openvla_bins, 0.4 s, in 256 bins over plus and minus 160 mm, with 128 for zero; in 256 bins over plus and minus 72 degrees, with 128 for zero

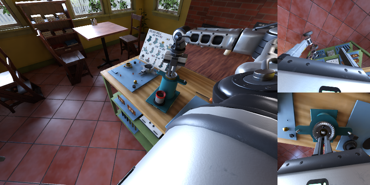R 190 -112 596, 0 69 73, 92 29 -27, 7. L -392 234 247, 0 68 73, -20 -71 67, 110. Base. Head -42 47. Camera 1344, 0 -68 -73

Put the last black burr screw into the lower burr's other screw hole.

128 128 128 128 128 128 52 128 128 128 128 128 128 255 128 128 128 128 128
